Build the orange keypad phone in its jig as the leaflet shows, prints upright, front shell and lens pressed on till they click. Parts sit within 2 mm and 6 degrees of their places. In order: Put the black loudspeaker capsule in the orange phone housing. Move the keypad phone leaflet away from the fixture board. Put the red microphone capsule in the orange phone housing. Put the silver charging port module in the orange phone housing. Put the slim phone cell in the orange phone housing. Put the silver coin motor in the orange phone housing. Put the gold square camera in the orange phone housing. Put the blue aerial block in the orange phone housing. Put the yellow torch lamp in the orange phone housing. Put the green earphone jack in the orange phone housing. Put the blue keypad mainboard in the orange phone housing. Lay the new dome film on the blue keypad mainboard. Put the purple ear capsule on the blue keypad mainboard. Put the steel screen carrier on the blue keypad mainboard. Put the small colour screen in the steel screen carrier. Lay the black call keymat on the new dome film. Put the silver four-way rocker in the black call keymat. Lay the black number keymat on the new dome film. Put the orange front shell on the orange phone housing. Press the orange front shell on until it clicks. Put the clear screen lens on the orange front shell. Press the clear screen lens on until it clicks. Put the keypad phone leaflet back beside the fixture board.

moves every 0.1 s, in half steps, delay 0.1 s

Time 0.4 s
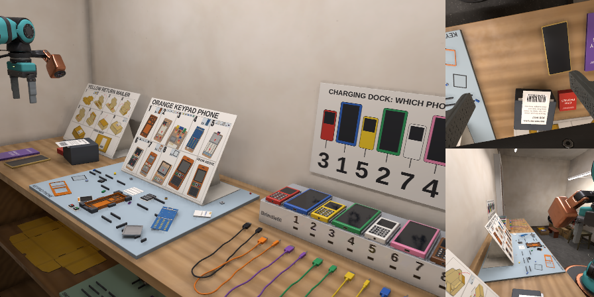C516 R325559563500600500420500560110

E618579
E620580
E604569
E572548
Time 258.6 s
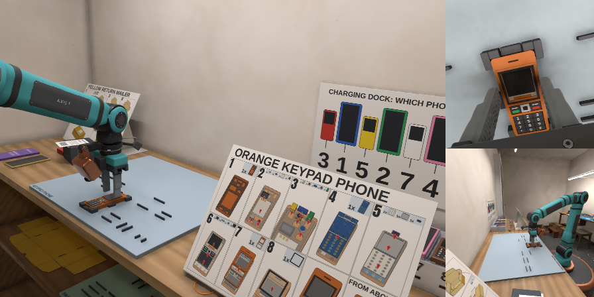C516 R417616501500600500576500435047

hold
hold
hold
R500502500
R500510500
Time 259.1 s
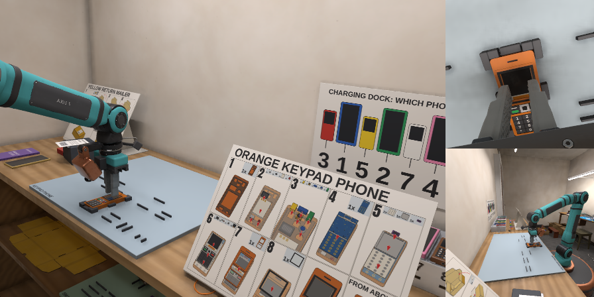C516 R417616501500600500576500435021

R500514500
R499512498
R499506498
R499504498
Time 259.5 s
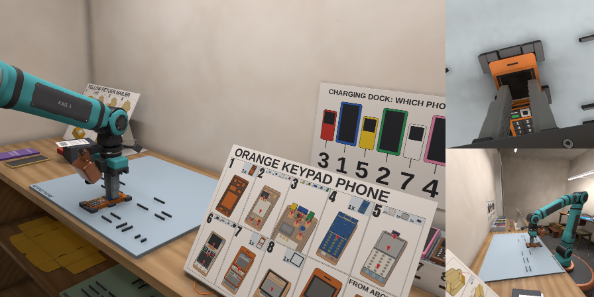C516 R418618501500600500576500435021

R499506498
R499508498
R499510498
R499512498
R499514498
R499516498
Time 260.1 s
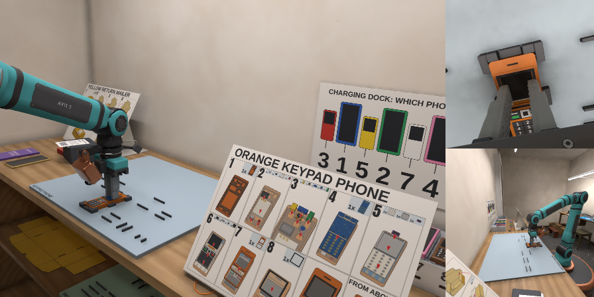C516 R417619501500600500576500435021

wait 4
R499510498
R499504498
R499498498
R499494498
R499488498
R499482498
R499478498
